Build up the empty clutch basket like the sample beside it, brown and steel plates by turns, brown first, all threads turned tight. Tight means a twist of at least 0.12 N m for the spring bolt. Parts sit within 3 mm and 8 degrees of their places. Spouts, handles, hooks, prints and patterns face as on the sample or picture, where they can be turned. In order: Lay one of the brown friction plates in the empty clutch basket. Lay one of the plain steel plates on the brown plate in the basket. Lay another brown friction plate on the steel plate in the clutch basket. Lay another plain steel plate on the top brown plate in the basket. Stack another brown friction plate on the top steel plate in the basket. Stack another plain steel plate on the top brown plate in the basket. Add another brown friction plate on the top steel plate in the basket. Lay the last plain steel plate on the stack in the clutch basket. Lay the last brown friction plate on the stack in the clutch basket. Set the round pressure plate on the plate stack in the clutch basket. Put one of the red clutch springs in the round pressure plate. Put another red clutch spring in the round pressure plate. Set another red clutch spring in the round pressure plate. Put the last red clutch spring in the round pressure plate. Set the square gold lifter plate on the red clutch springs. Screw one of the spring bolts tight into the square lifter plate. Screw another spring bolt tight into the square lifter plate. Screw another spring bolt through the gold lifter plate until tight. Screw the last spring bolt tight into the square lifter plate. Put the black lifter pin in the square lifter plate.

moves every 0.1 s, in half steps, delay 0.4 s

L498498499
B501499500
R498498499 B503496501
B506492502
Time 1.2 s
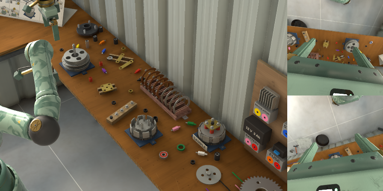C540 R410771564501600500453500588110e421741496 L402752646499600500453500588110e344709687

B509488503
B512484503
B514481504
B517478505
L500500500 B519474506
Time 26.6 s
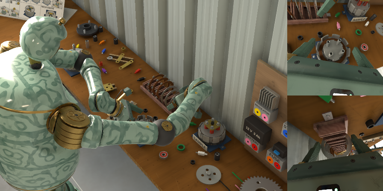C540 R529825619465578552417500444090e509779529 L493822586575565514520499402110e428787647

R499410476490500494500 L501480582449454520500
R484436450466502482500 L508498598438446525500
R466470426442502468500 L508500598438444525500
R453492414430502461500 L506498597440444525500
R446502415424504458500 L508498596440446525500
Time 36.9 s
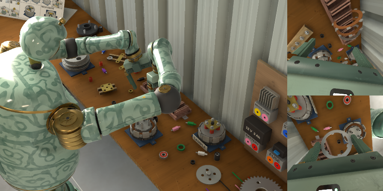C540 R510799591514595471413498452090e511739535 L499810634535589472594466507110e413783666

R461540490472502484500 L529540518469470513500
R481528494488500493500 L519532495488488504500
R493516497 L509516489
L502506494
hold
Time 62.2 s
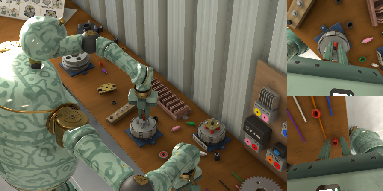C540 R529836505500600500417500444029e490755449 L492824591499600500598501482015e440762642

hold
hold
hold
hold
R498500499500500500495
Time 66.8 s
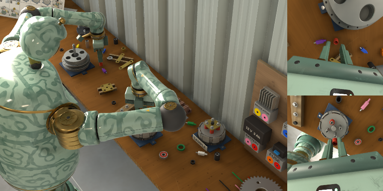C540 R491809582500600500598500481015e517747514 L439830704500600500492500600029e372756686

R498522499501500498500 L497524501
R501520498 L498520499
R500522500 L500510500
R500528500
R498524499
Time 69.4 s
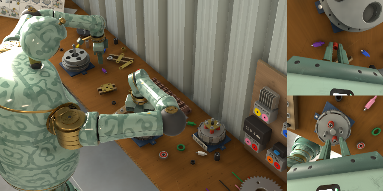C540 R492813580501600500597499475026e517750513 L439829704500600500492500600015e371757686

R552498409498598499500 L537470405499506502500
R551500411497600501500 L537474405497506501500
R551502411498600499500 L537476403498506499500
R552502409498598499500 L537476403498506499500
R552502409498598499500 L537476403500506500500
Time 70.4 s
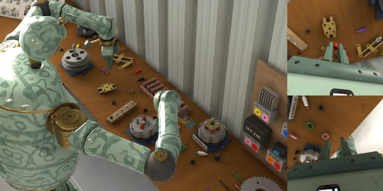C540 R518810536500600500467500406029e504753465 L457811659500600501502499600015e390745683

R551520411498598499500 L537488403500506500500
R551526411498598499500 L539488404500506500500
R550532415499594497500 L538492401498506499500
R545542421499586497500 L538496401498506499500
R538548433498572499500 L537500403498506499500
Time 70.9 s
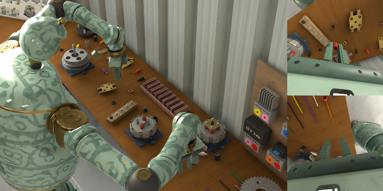C540 R534815509500600500402500480029e492753451 L468806630499600501509499600015e410739674

R524544458500546500500 L537502403501506498500
R509534482501522498500 L537506405501506498500
R502516494 L535512408498506499500
R500504500 L531518418498506499500
R499500502500500500500 L523520444
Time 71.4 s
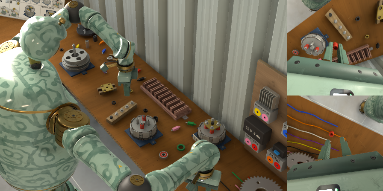C540 R544827492500600500409500542029e489754448 L479806603499600501515499599015e429737657

L512520470499502497500
L505514489
hold
hold
hold
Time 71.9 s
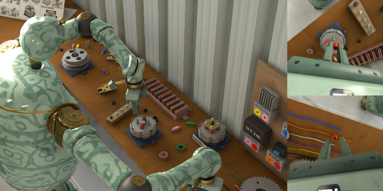C540 R544828492500600500410500544029e489754448 L485811587500600500518500598015e440740642

R501506498 L499508502
R501516498 L499518502
R501526498 L499524502499500502500
R501528498 L500526500
R501524498 L500522500
R500518500 L498520499
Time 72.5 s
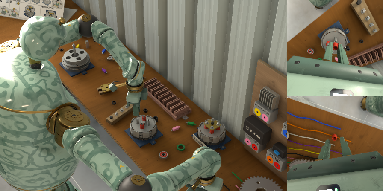C540 R544830492500600500410500543029e489754448 L485813587500600500518500598015e440742642

L497522501
R498502499 L499526502
L500522500
L498516499
hold
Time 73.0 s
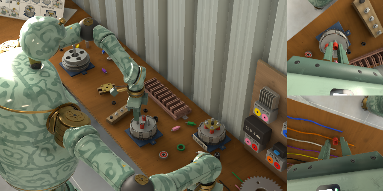C540 R544836492500600500410500543029e490756450 L485819587499600500518501598015e441747641

hold
hold
R500498500500500500481 L500500500500500500511
hold
hold
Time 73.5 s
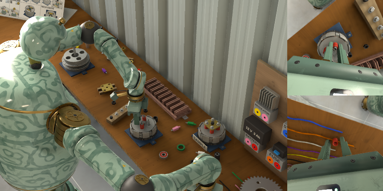C540 R544836492500600500410500543029e490756450 L485824587499600500518501598015e441749641

hold
R497500501500500500494
R497500501500500500504
hold
hold
hold
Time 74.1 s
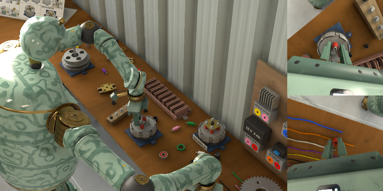C540 R544836492500600500410500543015e490756450 L485824587499600500518501598026e441749641

hold
R500484500 L498484499
R500466500 L497468501
R498438506500496500500 L494446509500498500500
R491420516500490500500 L488434519500496500500
R478426543500476500500 L473452550500488500500
R464446572500460500500 L459480580500482500540
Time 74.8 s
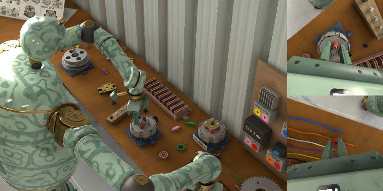C540 R544832492500600500410500543015e490755449 L485821587499600499518501598026e441747642

R457460590499452502500 L452496593500478500540
R455466594499450502500 L451500594500478500533
R454470591500448500500e536496534 L452502593500478500500e433502574
R454472591502448501500 L452504593501478503500
R453472593502448501500 L451508594501478503500
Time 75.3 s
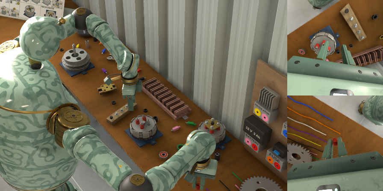C540 R537816506500600500402500518015e491754450 L477811603500600499506501600066e431738656

R453478593500448500500 L451512594500478500500
R453478593500448500500 L452518593500480500500
R453478593502448501500 L452522591502480501500
R453482593501448503500 L453528589502478501500
R453486595501446503500 L455536585502480501500
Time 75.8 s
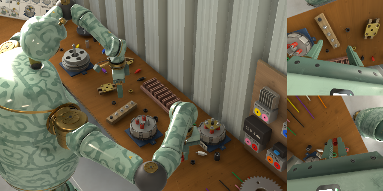C540 R524808534501600499407501464015e502753462 L463813630500600499483501599070e411739674

R453492595502446501500e534488592 L460546577500484500500
R453496595502446501500 L468552563500486500500
R453498593502448501500 L480546539502490501500
R453504593502448501500 L491536516
R457512590502450501500 L498518504
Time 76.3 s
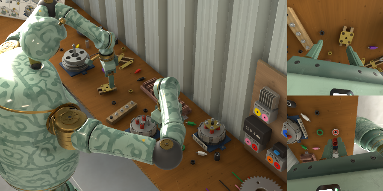C540 R511804560500600499436500423015e513751485 L452823653500600499466501594070e391745683

R459518580503454499500
R471522555503468499500
R486522529502484501500
R496514509502494501500
R499504502
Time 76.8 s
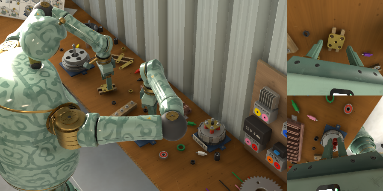C540 R499807584500600499477500403015e517750512 L450830657500600500463500593070e387750684

hold
hold
R499508497 L497508501
R499518497 L497518501499498502500
R498524499501500498500 L497526501
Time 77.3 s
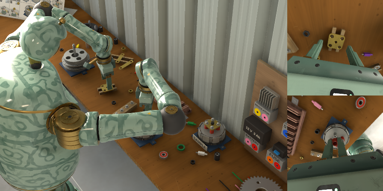C540 R498810586500600500482500402015e517752516 L450830656500600500463500593070e387750684

R500526500 L497528501
R500522500 L497526501498500499500
R498520499 L498518499
R498524499 L498510499
R498526499
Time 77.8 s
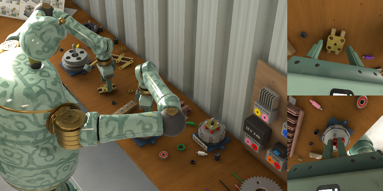C540 R498815586501600500482501402015e517755516 L449836657499600500463500593070e388753684

R498522499
R498514499
R498508499
hold
hold
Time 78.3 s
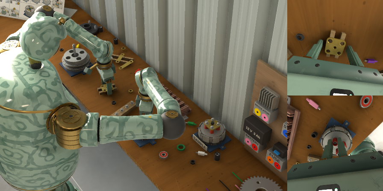C540 R498821586501600500481500402015e516759516 L449838657499600499463501593070e388754684

R498500499500500500511 L500498500500500500473
hold
R500498500
hold
hold
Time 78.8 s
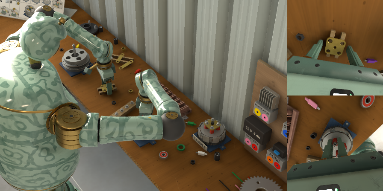C540 R498822586501600500481501402026e516759516 L449838657499600499463501593062e388754684

hold
R500486500 L499484497
R501468498 L499466497
R501444492 L500436494500502500500
R508430481 L506418485500508500500
R522442451 L524426458502524501500
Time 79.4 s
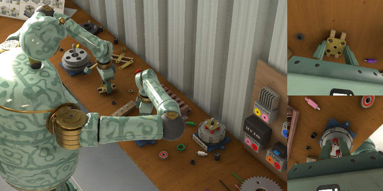C540 R498820586501600500482501402026e516759516 L449835657499600499463501593051e388754684

R536464422 L541446430502538501500
R543478405 L551458413500546500500
R543482405 L552464409500548500500
R542484407 L551470411500548500500
R542486407 L551472411500550500500
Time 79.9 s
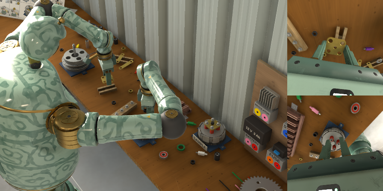C540 R503807576501600501481501402026e517751504 L454819648499600500479500598051e394744682

R543490405 L553474407500550500500
R543492405497500501500 L553478407501550498500
R543494405 L553484407499550497500
R542496407 L554488410498550499500
R539500414 L555494408500550500500
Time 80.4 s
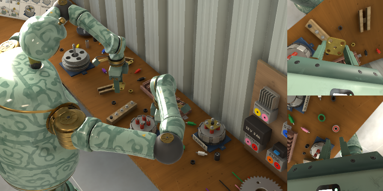C540 R516803548501600501482501402026e510748477 L470811621499600500529500596051e416741671

R535502426 L553502407501550498500
R526502441 L551512413499548497500
R519500458 L546520424499542497500
R509500478 L532524448501528498500
L517524474501516498500
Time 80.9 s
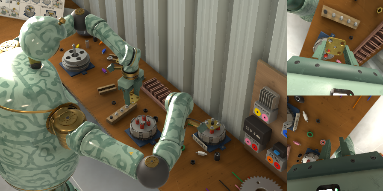C540 R527803525500600500482500402026e499750459 L485810596499600500570500571051e435744651

L506516491
R499498502
hold
hold
hold
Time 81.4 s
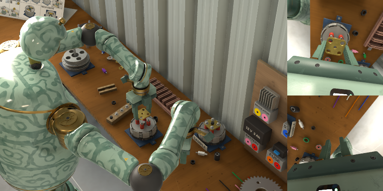C540 R528803521500600500482500402026e496750455 L491815586500600500583500556051e442750639

hold
L499500502
L499500502
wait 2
L497510501
L497520501497500501500
L500524500
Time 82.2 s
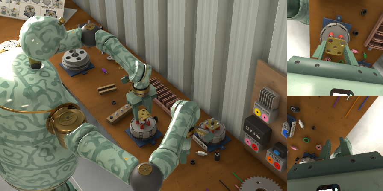C540 R529803521500600500482500402026e497750456 L491815586500600500582500557051e442751639

L500524500
L499520497
L498512499
hold
L500500500500500500511
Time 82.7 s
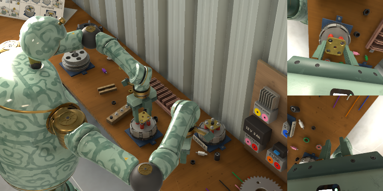C540 R529803521500600500482500402026e497750456 L491820586499600499582501557051e442754639

hold
hold
hold
hold
hold
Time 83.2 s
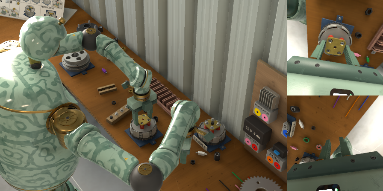C540 R529803521500600500482500402026e497750456 L491822586499600499582501557062e442756639

L497486501
L498470504500498500500
L494454515500486500500
L487446531500470500500
L480462561500444500500
L473486586500420500460
L472502596500410500500
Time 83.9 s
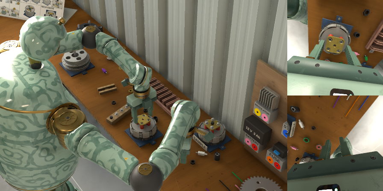C540 R529803521500600500482500402026e497750456 L490815589500600499578501563062e441751641

L471510598500410500500
L470524594500414500500
L473536588500418500500
L477552573499432502500
L482562555500448500500
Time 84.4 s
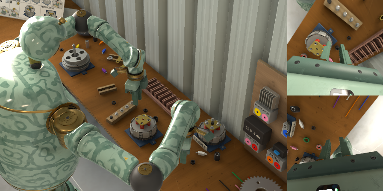C540 R529803521500600500482500402026e497750456 L483813612501600500513500599022e431742657

L490554530500470500500
L495536513500488500500
L498516504
L500504500
hold
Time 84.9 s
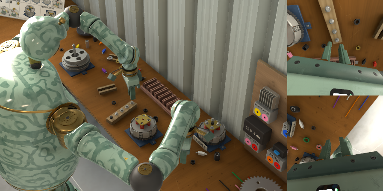C540 R529803521500600500482500402026e496750455 L479827627500600499466501594022e422746666

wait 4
L499498497
hold
hold
hold
L498510499500504500500
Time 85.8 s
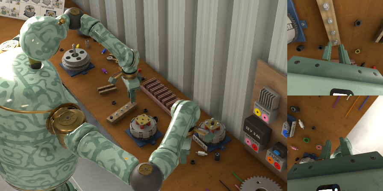C540 R529803521500600500482500402026e497750456 L479828627500600500465500594022e423747666

L497520501499508502500
L497524501
L500518500500504500500
L498510499
hold
hold
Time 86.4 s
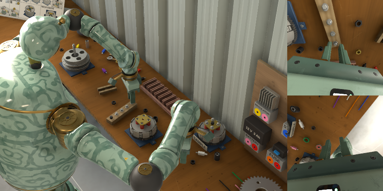C540 R529803521500600500482500402026e497750456 L478831627499600499468500595022e423750666

L500498500500500500479
hold
hold
hold
hold
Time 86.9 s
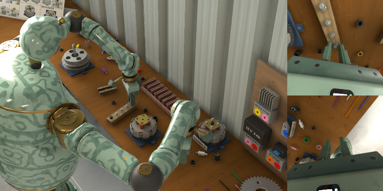C540 R529803521500600500482500402026e497750456 L478833627499600499470501595022e423751666

hold
L498484499
L499466497500498500500
L500438494500496500500
L506418485500488500500
L518422456500464500500
L530440426500440500500
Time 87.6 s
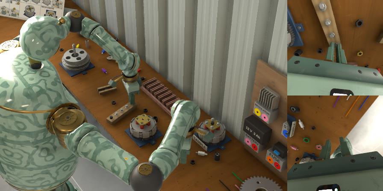C540 R529803521500600500482500402026e497750456 L478831627500600499469501595008e423749666

L538452412500426500500
L538460406500422500500
L538470406500422500500
L539482404499420497500
L540500408499422497500
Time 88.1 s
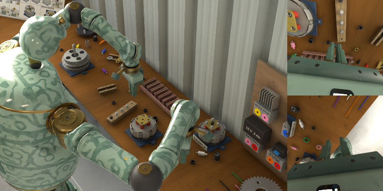C540 R529803521500600500482500402026e497750456 L485812613499600500434500575008e430734655

L536516417499430497500
L524526447499454497500
L511528474499478497500
L503518493
L500506500500498500500
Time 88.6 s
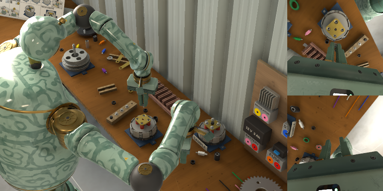C540 R529803521500600500482500402026e497750456 L495809588499600500401499513008e442728630

hold
L498500499
L498502499
L497508501
L499514502e504518506
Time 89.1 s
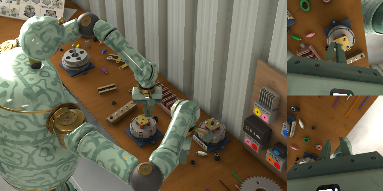C540 R529803521500600500482500402026e497750456 L497813585500600500400500502008e443731626

L499516502499500502500e503522510
L500514500e504522506
L500510500
L500508500
hold
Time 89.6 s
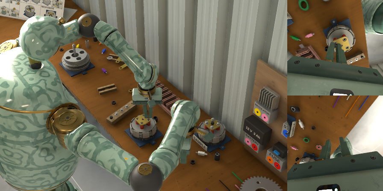C540 R529803521500600500482500402026e497751456 L497816585499600500400499503008e444734627

hold
hold
L500504500501532498500
L499504502501566498500
L499504502500588500500
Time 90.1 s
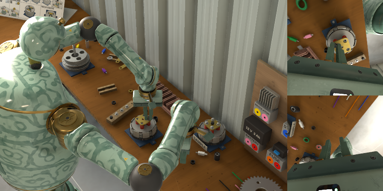C540 R528803521500600500482500402026e497751456 L497818585499600500400499503008e444736627

L500504500500600500500
L500504500500606500500
L500504500500608500500
L500504500500608500500
L500504500500608500500
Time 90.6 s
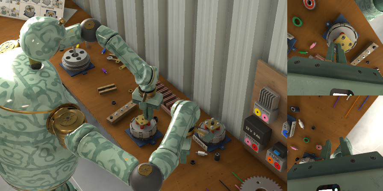C540 R528803521500600500482500402026e497751456 L497818585500600500419500559008e444741631

L500504500500610500500
L500504500500610500500
L500504500500608500500
L500504500500608500500
L500504500500608500500
